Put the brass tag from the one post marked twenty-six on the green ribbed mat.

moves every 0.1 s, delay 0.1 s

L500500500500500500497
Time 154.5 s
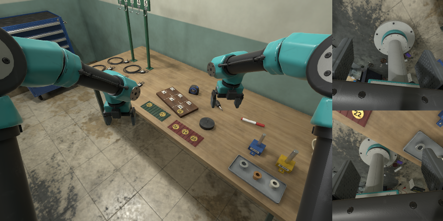C543 R567624392500600500600500502094 L456637375500600500600500500094

L503502503501501500500
L508505509502503499491
L516510518504506498500
L524515526506509498495
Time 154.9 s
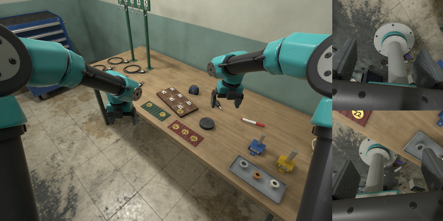C543 R567624392500600500600500502094 L460639380502600503600498496085

L529518532506510498500
L531519534506510497493
L532520535507510497500
L533521536507511497495
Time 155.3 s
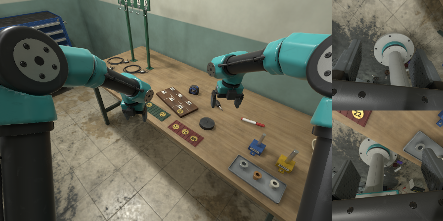C543 R567624392500600500600500502094 L473647394506599512598496480073

L534520536507511497500
L533520536507510497497
L533520535507510498500
L533520536508510498500
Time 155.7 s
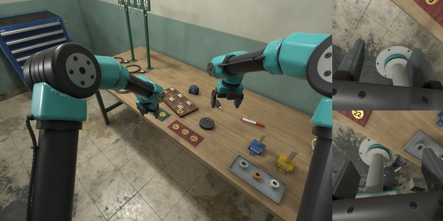C543 R567624392500600500600500502094 L487656410512597520593495464064

L534520536508510497500
L533520536507511497500
L533519535507511497500
L533520535507510497500
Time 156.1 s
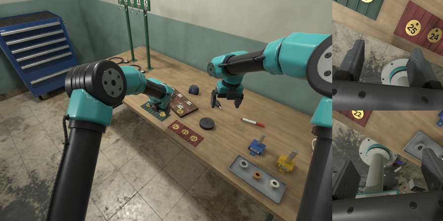C543 R567624392500600500600500502094 L502665426520594527586497449064

L533519535507510497500
L531518533507510497500
L525515527506509498500
L517511519505507498500
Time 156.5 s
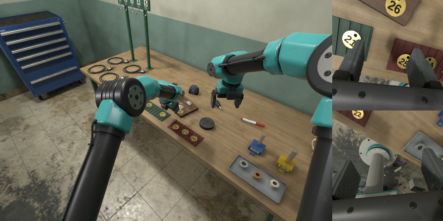C543 R567624392500600500600500502094 L514673440527591532578499437064

L510505511503504498500
hold
L501500501501500500500
hold
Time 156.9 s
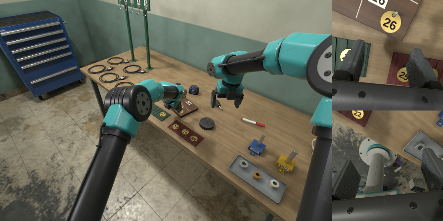C543 R567624392500600500600500502094 L517674443530589534575500434064

L500500500500500500497
L502502503
L507504508500500500495
L513507513
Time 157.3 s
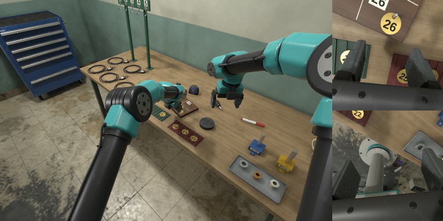C543 R567624392500600500600500502094 L518675444530589534575500434056

L518509518500500500496
L520514520
L520517520
L514518515
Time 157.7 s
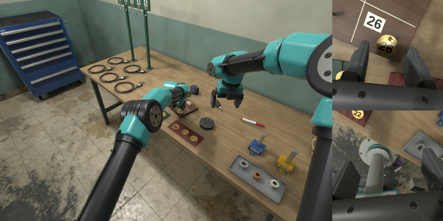C543 R567624392500600500600500502094 L526681453530589534575500434052

L507517507
L502513503
L501509501
L501506500
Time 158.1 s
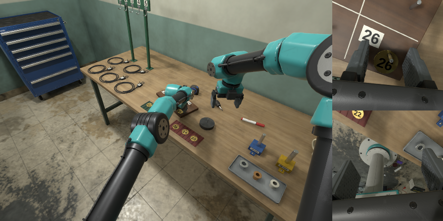C543 R567624392500600500600500502094 L528687455530589534575500434052

L500501501
hold
hold
L500500500500500500480
hold
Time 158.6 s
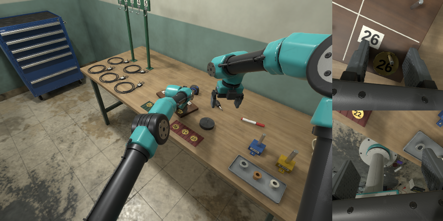C543 R567624392500600500600500502094 L528687455530589534575500434052

hold
hold
hold
L500498500
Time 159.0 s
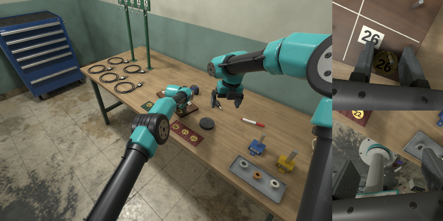C543 R567624392500600500600500502094 L528687455530589534575500434039

L500494500500500500492
L500489500
L500485500
L500482500
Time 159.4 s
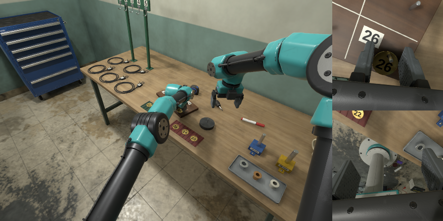C543 R567624392500600500600500502094 L528684455530589534575500434039

L500482499
L500484500
L500488500
L500493500
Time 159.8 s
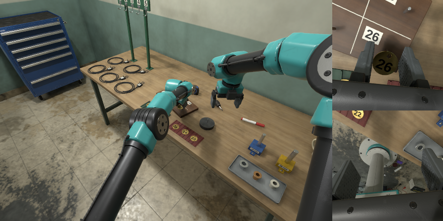C543 R567624392500600500600500502094 L528677455530589534575500434039

L499497500
hold
hold
L499500500
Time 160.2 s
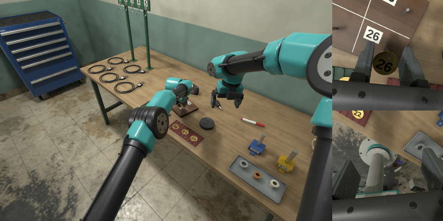C543 R567624392500600500600500502094 L528675455530589534575500434039

L493499500
L484498501
L472498501
L462498501
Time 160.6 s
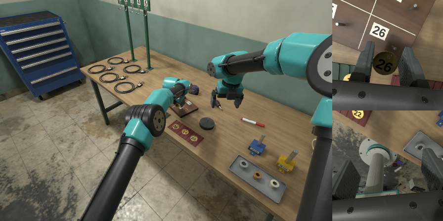C543 R567624392500600500600500502094 L521675455530589534575500434039

L455499501
L452502500
L451504501
L452508501
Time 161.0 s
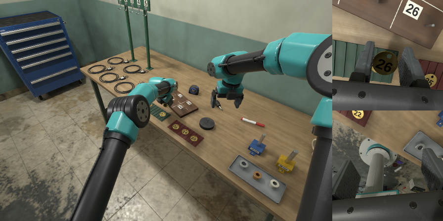C543 R567624392500600500600500502094 L500675455530589534575500434039

L457514501
L462519501
L474519501
L485514500
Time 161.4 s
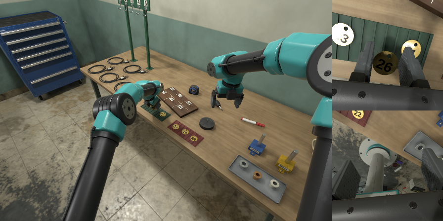C543 R567624392500600500600500502094 L484682455530589534575500434039

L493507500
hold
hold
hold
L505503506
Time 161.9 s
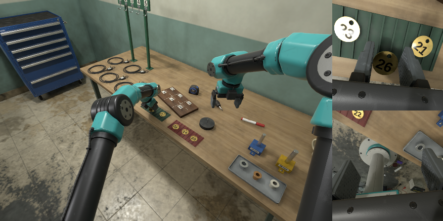C543 R567624392500600500600500502094 L482684455530589534575500434039

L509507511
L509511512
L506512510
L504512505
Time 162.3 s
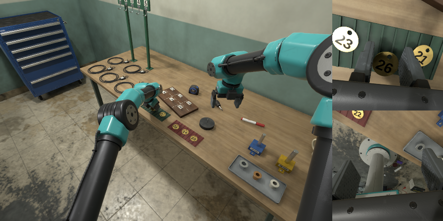C543 R567624392500600500600500502094 L485688459530589534575500434039

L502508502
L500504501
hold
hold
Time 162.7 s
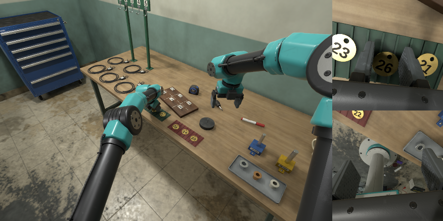C543 R567624392500600500600500502094 L486691460530589534575500434039

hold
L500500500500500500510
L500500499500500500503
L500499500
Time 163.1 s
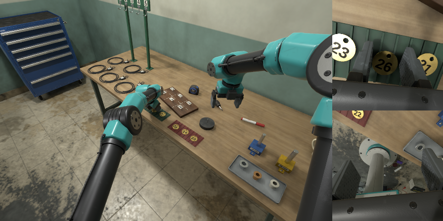C543 R567624392500600500600500502094 L486691460530589534575500434049

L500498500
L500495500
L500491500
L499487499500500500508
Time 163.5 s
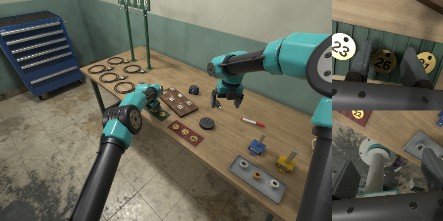C543 R567624392500600500600500502094 L486688460530589534575500434042

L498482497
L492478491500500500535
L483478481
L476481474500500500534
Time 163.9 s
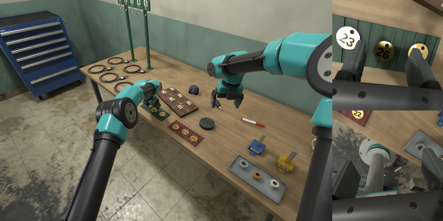C543 R567624392500600500600500502094 L482680456530589534575500434070

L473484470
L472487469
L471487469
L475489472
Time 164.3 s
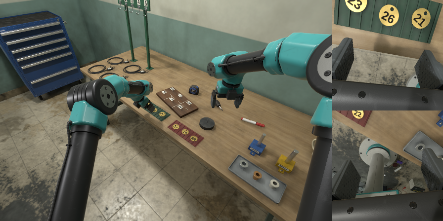C543 R567624392500600500600500502094 L470673442530589535575500434094

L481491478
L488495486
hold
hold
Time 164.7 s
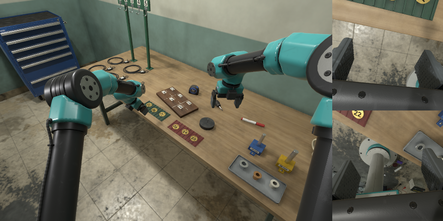C543 R567624392500600500600500502094 L465671435530589535575500434094

hold
L500500500
hold
hold
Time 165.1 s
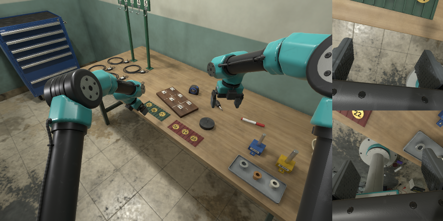C543 R567624392500600500600500502094 L465671435530589534575500434094

hold
hold
hold
hold
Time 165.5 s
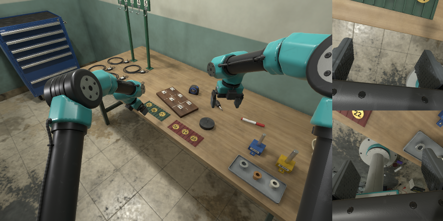C543 R567624392500600500600500502094 L465671435530589534575500434094

done
